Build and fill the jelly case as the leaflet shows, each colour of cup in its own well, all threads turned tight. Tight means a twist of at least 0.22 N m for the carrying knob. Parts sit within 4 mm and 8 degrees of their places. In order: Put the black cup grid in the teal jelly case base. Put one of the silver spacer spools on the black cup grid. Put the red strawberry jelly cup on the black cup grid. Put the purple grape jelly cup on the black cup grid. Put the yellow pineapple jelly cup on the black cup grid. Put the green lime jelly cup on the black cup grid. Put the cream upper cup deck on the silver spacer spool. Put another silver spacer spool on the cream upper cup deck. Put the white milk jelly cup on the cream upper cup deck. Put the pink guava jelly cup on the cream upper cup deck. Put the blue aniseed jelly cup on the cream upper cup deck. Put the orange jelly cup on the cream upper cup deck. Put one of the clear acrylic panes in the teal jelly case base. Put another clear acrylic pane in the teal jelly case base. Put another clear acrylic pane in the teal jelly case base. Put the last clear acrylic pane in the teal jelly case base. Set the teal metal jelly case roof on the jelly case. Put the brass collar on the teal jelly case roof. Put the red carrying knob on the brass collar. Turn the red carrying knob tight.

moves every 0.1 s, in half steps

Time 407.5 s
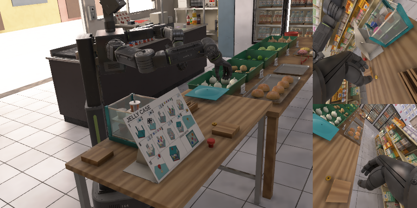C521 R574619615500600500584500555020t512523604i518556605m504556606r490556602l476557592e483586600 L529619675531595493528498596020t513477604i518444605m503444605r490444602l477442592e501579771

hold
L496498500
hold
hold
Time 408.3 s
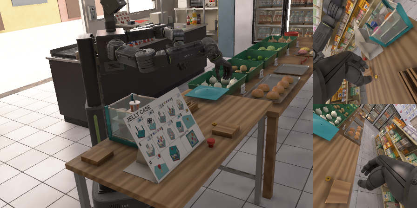C521 R574619615500600500584500555020t512523604i518556605m504556606r490556602l476557592e483586600 L530619675531595493528498596020t513477604i518444605m503444605r490444602l477442592e501579771

Lt500517502i498481502m501515484r501514490l502508497
Lt500527500i496473499m501518470r501521475l506522485
Lt500527497i496476496m501511468r502519462l506525469
Lm501504476r501507469l502515464
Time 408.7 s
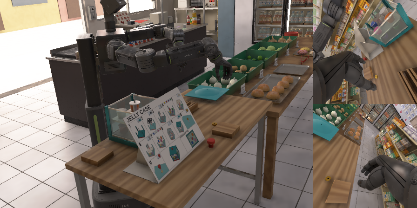C521 R574619615500600500584500555020t512523604i518556605m504556606r490556602l476557592e483586600 L530619675531595493528498596049t513502605i514417606m504463576r491466576l482464576e501579771

Lm501500488r501501480
Lm501501494l500499491
Lr500499497l501500498
Lr500500498l500500499
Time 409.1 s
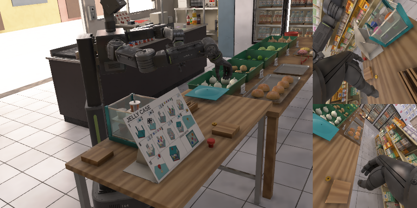C521 R574619615500600500584500555020t512523604i518556605m504556606r490556602l476557592e483586600 L530619675531595493528498596060t513511603i513411603m506464563r492466557l483468552e501579771

hold
Lr500500499
Ll500499499
Rt500496501i499506501m500496497r500499499
Rt500485502i498517502m500485486r500489493l502495498
Rt500474501i496527500m501482473r501481478l505482488
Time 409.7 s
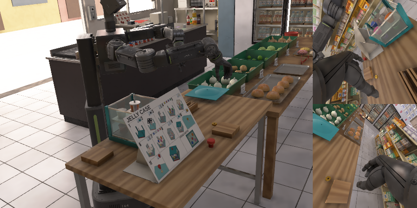C521 R574619615500600500584500555030t512514606i517568607m503545596r490548597l478554591e483586600 L530619675531595493528498596061t513511603i513411603m506464563r492466555l482467550e501579771

Rt501472498i496526497m502487466r502480463l506475472
Rm501495473r502489465l504483465
Rm500500486r501498480l501495474
Rt500496499m500500494r500500493l500501486
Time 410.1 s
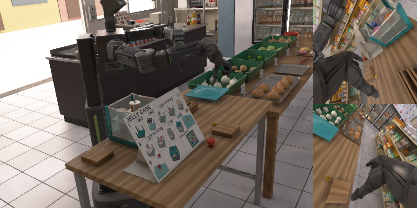C521 R574619615500600500584500555059t513491604i513587604m505537564r492533559l482533554e483586600 L530619675531595493528498596061t513511603i513411603m506464563r492466555l482467550e501579771

Rr500500498
Rr500501496l500500497
Rr500501497
hold
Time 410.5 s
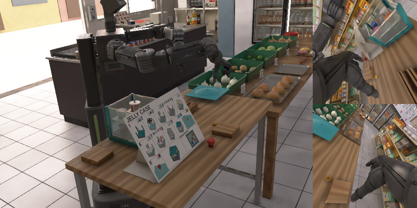C521 R574619615500600500584500555060t513489603i513588604m505536563r492534556l482533550e483586600 L530619675531595493528498596061t513511603i513411603m506464563r492466555l482467550e501579771

R498502508t500503501i500497501 L498500506500498500500t500491502i499510502
R499514530502504500500t500509501i500491501 L505508522498490502500t500490502i499511502
R502530556504506502500t500511501i500490501 L512520541494478506500t500491501i500510501
R504546586506510502500t500506500i500497499 L519532563492468508500t500495500
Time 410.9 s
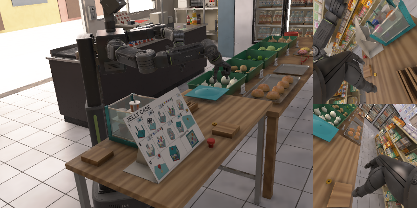C521 R575623621499600501585500553045t513499605i513577607m505536563r492534556l482533550e483587600 L531622679529595493520501598045t513501605i513423605m506464563r492466555l482467550e501580774

R507558606508512502500t500504500i500501499 L527538577490460510500t500497500
R507566618508514502500i500499499 L530542585489456512500t500497500i500504500
R507568620510514502500t500506501i500496501m500500499r500500499 L530544587489454512500t500499500i500500501e485516571
R507568618510514502500t500501500i500498500m501500500r499500500 L530542587489454512500i500499500
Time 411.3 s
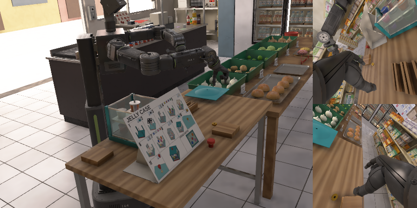C521 R577634640498600506589499546041t513503605i513576606m505536562r492534555l482533550e486591603 L537629694525597494494507600041t513498605i513424606m506464563r492466555l482467550e499583787

R507568618510514502500t500503500i500498500m500500499r500500499 L530542585489454512500
R507568620510514502500t500507500i500494500m500500498r500500498l500500498e544524542 L530544587489454512500
R507568620510514502500t499498500i499501500m499500500r500501500l500499500 L530544587489454512500
R507566620510514502500t499497500m500500501r500500501l500500501 L530544587489454512500
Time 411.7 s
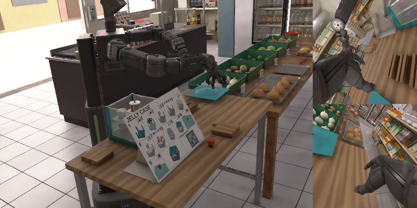C521 R578647661496599512592499538038t513505605i513575606m505536561r492534555l482532549e493595609 L542637708519598494466512593042t513498605i513423605m506464563r492466555l482467550e495587799

R507566620510514502500l500500501 L530544587489454512500
R507568620508514502500 L530544587487454511500
R507568620508514502500 L530544587490454510500
R507568620510516502500 L530544587490454510500e470524543
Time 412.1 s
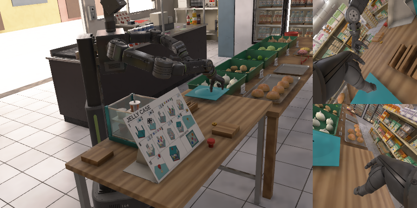C521 R580659682495598517595499530042t512502605i512577606m505537562r492534556l482533550e500602620 L548645723514599492441515579042t513498605i513423605m506464563r492466555l482467550e490593808

R507568618510516502500 L530544587489454512500e472528535
R507568616510514502500 L530544587489454512500e473526533
R507566614508514502500 L530544587489454512500
R506558602508512502500e526536595 L530544587490454510500
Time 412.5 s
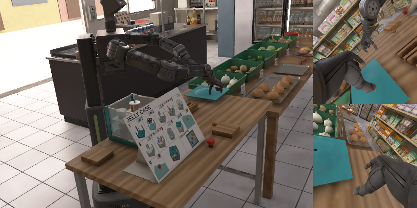C521 R582670702495597523598500522042t512502605i512577606m505537562r492534556l482533550e506610635 L553653738510599488421515559042t513498605i513423605m506464563r492466555l482467550e485597814

R504546584506510502500 L530544587490454510500
R502528550504508500500 L530542587490454510500
L530544585489454512500
R498502504 L528544585489454512500
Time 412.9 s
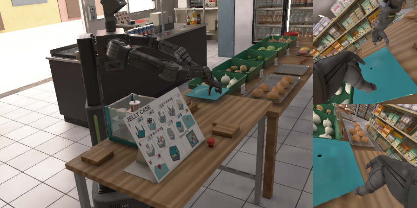C521 R583675711495597526598500518042t512502605i512577606m505537562r492534556l482533550e509613645 L559660753507598484407512534042t513498605i513423605m506464563r492466555l482467550e481602818

L530544583489454512500
L530544585489454512500
L530544587489454512500
L530544587490454510500
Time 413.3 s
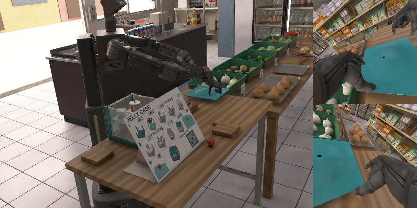C521 R583676711495597526598500518042t512502605i512577606m505537562r492534556l482533550e509613645 L565668768504598479400506507042t513498605i513423605m506464563r492466555l482467550e478607819

L528542583492456510500e502514490
L525538573492460510500
L519530559494468508500
L512518537496480504500
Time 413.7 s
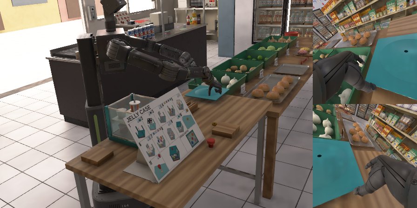C521 R583676711495597526598500518042t512502605i512577606m505537562r492534556l482533550e509613645 L569675780504597475401500485042t513498605i513423605m506464563r492466555l482467550e478609818

hold
hold
hold
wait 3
R498498498 L498498496
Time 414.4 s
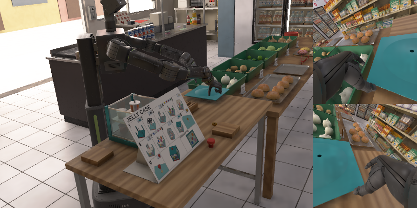C521 R583676711495597526598500518042t512502605i512577606m505537562r492534556l482533550e509613645 L570675781505597474402500482042t513498605i513423605m506464563r492466555l482467550e478610817

L498498494
hold
hold
hold
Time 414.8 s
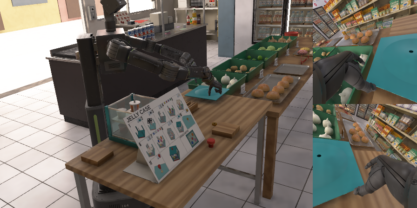C521 R583675711495597526598500518042t512502605i512577606m505537562r492534556l482533550e509613645 L570675781505597475402500482042t513498605i513423605m506464563r492466555l482467550e479610817

R496514496 L494514500
R496532494 L492530500
R496548494498498500500 L492546498
R496552496 L494550498
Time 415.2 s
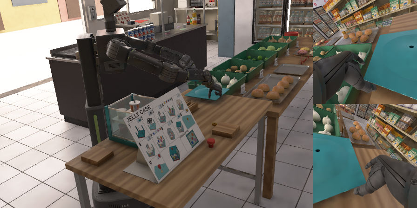C521 R583681710495597525598500518042t512502605i512577606m505537562r492534556l482533550e508615646 L569681781505597474402500482042t513498605i513423605m506464563r492466555l482467550e478612816

R496546498 L496544498500498500500
R496534500 L496532498
R496518504 L498518496
R496506506 L498506490500500500500
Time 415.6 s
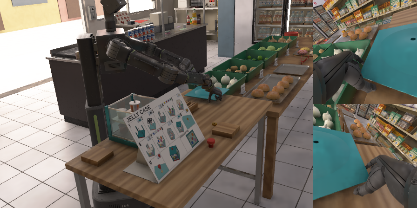C521 R583687710495597525598500519042t512502605i512577606m505537562r492534556l482533550e507618649 L569687780505597474402500482042t513498605i513423605m506464563r492466555l482467550e479615813

R493500512 L501500488
R493500514 L501498484
R493498516 L501498482
R493498518 L501498480
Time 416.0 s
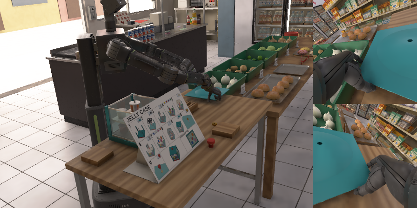C521 R582687712495597525598500519042t512502605i512577606m505537562r492534556l482533550e507619651 L570687778504597474402500482042t512499604i513423605m506464563r492466555l482467550e480616812

R495496514 L499496484
R496494508t502499500i501501500 L498494490
R496488506t504505501i502495501m500500499r500500499l500500499 L498488492t503498500
R496482504t505510501i502490501m500500497r500500497l501500498 L498482494t504498500i501502501
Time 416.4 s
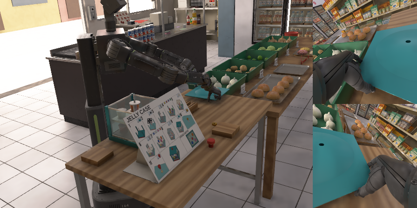C521 R582687713495597525598500518043t509501605i512578606m505537562r492534555l482533550e507619651 L570686777504597475402500482044t509499604i511422605m506464563r492466555l482467550e480616812

R496482504502500498500 L498482494
Rm500500497l501500498 Lt505498501i502503501
Rm500500497r500500498l501500498 Lt506497501
Rr500500498 Lt504494501i502504501
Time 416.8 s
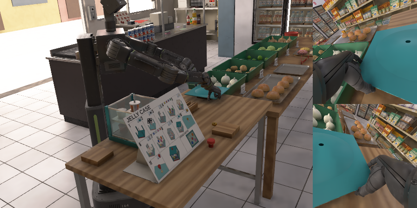C521 R582685713496597525598500518041t510503605i512576606m505537557r492533552l483533547e507618650 L570685777504597475402500482044t510499604i511422605m506464563r492466555l482467550e480615812

Rm500500497r500500498l500500498 L498496494t504490501i502509501m500500498r500500498l500500498
Lt503486501i502513501m500500497
R494488504m500500498r500500498l500500498 L494488494t504487500r500500497l501500498
R488472505t506508501m500500498r500500498 L490474494m500500497l501499498e502484510
R478452507 L478452495m500500497r500500498
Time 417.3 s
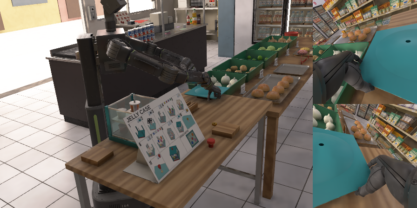C521 R582684713496597525598500518041t509503605i512576606m505537555r492533550l482533545e507618649 L569683777505597475402500481040t509496604i511423605m506464559r492466553l482467548e479615813

R462432508e504472460 L462434496
R446416508i501493500m500501499r500501499l500501499 L446418498t505492501i502510501m500500497r500500498l500500498
R432408509 L434410499t505494501i502507501r500500498
R426404509 L428406499t505496501i502505501m500500498r500500498l500500498
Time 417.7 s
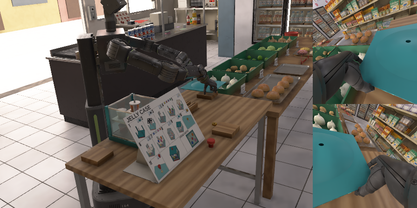C521 R574672714496597525598499518041t510502605i511575605m505537553r492534548l482534544e507613640 L562672778505597475402500481041t509497604i511423605m506464556r492466550l482466546e474609822

R424404509 L424404501t505493501i502507501m500499499r500499498
R424402509i501494501r499501499l500501499 L424404501t505489501i502512501m500499499l500499499
R423402511e499460468 L424404501t505488500m500499499l500499499
R422402509 L424404501i502513500m500499498r499499499l500499499
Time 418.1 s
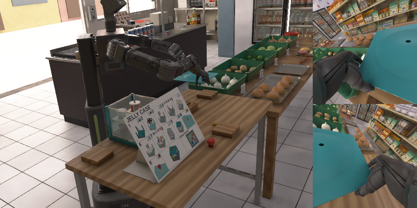C521 R562656715496597525598499518041t510503605i511576605m505538553r491535548l482535543e506608632 L550655779505597475402501481041t509496604i511423605m506463554r492465549l482465544e464602832

R422404509 L422404501
R422404509t507508501r500501499 L422404501e450454534
R422404509e505458488 L422404499t505492501i502507501r500499499l500500499e451454532
R424402509e510434490 L424406499t505494501i502504501m500500501e451456526
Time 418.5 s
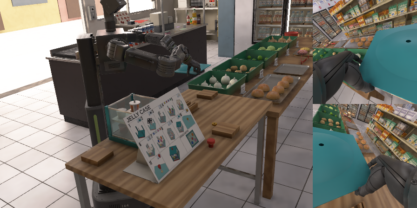C521 R549640716496597525598499518041t509502605i511576605m505538553r491536547l482535543e505601628 L537639780505597475402501481040t509496604i511425605m506462553r491464548l482465543e455594838

R424404509e512410495 L424406501t505496501i501503501m500501502r500500501l500501501e451460522
R428410507e510396496 L428412501t506497501i502503501m500501503r500501502
R434422507e504400500 L436422499t506495501i502506501m500501503r500501503l501501502
R450442504e502424504 L452442498t505489501i502511501m500500501r500500501
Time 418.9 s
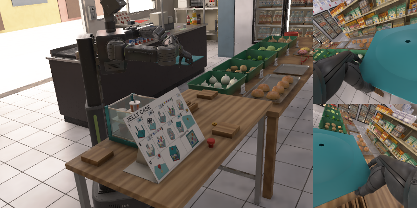C521 R537625717496597526598499518041t510502605i511576605m505538553r491536547l482535543e507586626 L525625781505597475402500481043t509498604i511422605m506463556r491465549l482466544e446588842

R472466503e500452502 L472466495t505487501i502513501m500500499r500499499l500499499
R488486501 Lm500500498
R496494502 Lt506489500m500500498r500499498
Lm500499498l500500499
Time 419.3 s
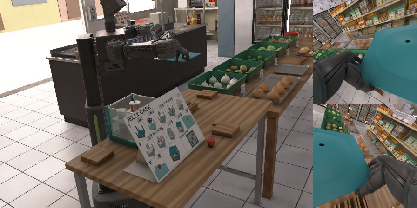C521 R534621717495597525598500518041t510502605i511576605m505538553r491536547l482535543e506580626 L522621781505597475402500481040t509496605i510423605m506463554r492464548l481465544e444587843

hold
hold
B500500497
Lt506491501i503510501r500500499 B500501490
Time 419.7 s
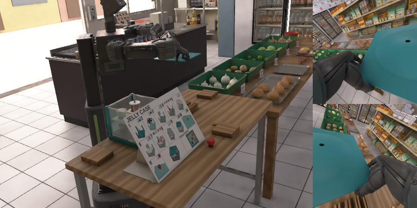C521 R534621717495597525598500518041t510502605i511576605m505538553r491536547l482535543e506580626 L522621781505597474402500482040t509496604i510423605m506462553r492464548l481465543e444587842

Lt506492501i503509501 B500502483
Lt506493501i502508501 B500502477
Lt506490500i502511500 B500502470
Lt505489500i502512500 B500503463
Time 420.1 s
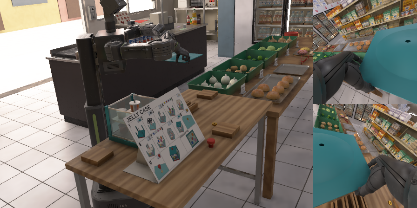C521 R534621710497597526599500511042t510502605i511576605m505538553r491536547l482535543e500580620 L526621774503597474401500488041t509497604i510424605m506462553r492464547l481465543e453587841

Lt505488500 B500503457
Lt505491501i502508501 B500504452
Lt505494501i502505501 B500504446
L496498496t506496501i502503501m500500501r500500501l501500501 B501505441
